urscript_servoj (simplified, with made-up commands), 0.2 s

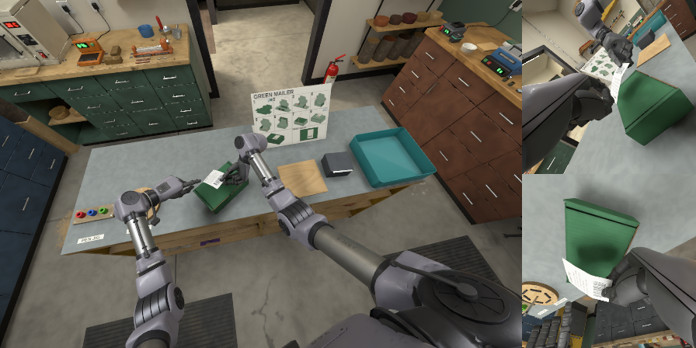R joints 38 -7 62 36 -104 109, 582 -34 156, -2 98 -22, -21 -22 -95, 0, tips 15 42 124, 21 50 125, 5 51 124, -12 43 55, -28 40 51. L joints 31 3 71 59 -79 -79, 620 120 139, 25 -34 -91, -21 90 -39, 0, tips 32 -78 95, 26 -110 122, 5 -40 64, -11 -37 59, -27 -36 55. Torso joints 604. Base. Camera 217 -29 838, 41 -21 -89, -46 -89 0
right: servoj([0.6657, -0.1309, 1.0832, 0.6369, -1.8087, 1.8959])
right: rq_move(255)
right: set_thumb([0.015, 0.042, 0.124])
right: set_index([0.021, 0.050, 0.125])
right: set_middle([0.005, 0.051, 0.124])
right: set_ring([-0.012, 0.043, 0.055])
right: set_little([-0.028, 0.040, 0.051])
left: servoj([0.5489, 0.0541, 1.2444, 1.0276, -1.3747, -1.3726])
left: rq_move(255)
left: set_thumb([0.032, -0.078, 0.095])
left: set_index([0.026, -0.110, 0.122])
left: set_middle([0.005, -0.040, 0.064])
left: set_ring([-0.011, -0.037, 0.059])
left: set_little([-0.027, -0.036, 0.055])
set_torso([0.604])
set_base([0.000, 0.000, 0.0000])

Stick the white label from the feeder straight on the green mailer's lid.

right: servoj([0.6389, -0.1310, 1.1061, 0.6277, -1.8004, 1.9829])
right: set_thumb([0.021, 0.074, 0.107])
right: set_index([0.019, 0.030, 0.115])
right: set_middle([0.005, 0.037, 0.116])
right: set_ring([-0.012, 0.042, 0.056])
right: set_little([-0.027, 0.039, 0.052])
left: servoj([0.5498, 0.0528, 1.2402, 1.0269, -1.3728, -1.3752])
left: set_middle([0.005, -0.041, 0.063])
left: set_ring([-0.011, -0.038, 0.059])
left: set_little([-0.026, -0.036, 0.055])
set_base([0.000, 0.000, 0.0002])
